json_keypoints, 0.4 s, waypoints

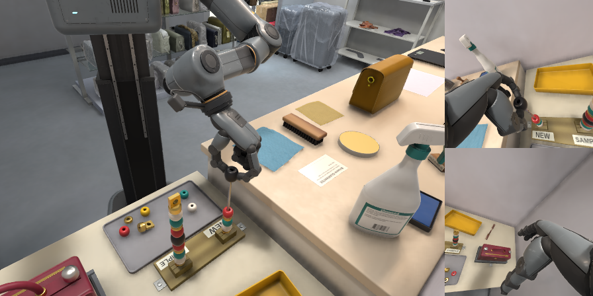R 549 -130 551, 0 0 -100, 100 0 0, 96, tips 17 -13 122, 29 106 123, 6 107 125, -18 107 121. L 580 236 215, 13 -12 -98, -59 -80 2, 12, tips 17 -26 108, 26 -64 109, 6 -45 64, -13 -42 57. Base. Camera 977 97 606, -76 22 -61, 24 97 4
{"right": {"points": [549.4, -129.9, 670.9, 491.3, -129.9, 550.9, 607.3, -129.8, 550.8], "thumb": [16.8, -12.7, 121.9], "index": [29.1, 106.0, 123.5], "middle": [5.6, 107.0, 124.6], "ring": [-18.0, 106.8, 121.1]}, "left": {"points": [564.6, 249.6, 332.9, 570.7, 223.0, 215.0, 589.6, 248.6, 214.5], "thumb": [17.4, -26.4, 107.8], "index": [25.5, -64.4, 109.5], "middle": [5.6, -44.8, 63.7], "ring": [-13.5, -42.0, 56.6]}, "base": [0.0, 0.0, 0.000]}

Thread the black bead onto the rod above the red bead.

{"right": {"points": [549.3, -130.0, 670.8, 491.2, -130.0, 550.9, 607.2, -129.9, 550.8]}, "left": {"points": [562.5, 251.2, 306.0, 573.9, 227.7, 188.4, 585.8, 243.8, 188.1], "thumb": [18.3, -31.6, 106.1], "index": [24.6, -57.8, 106.8], "middle": [5.6, -44.9, 63.7], "ring": [-13.2, -41.2, 57.1]}}
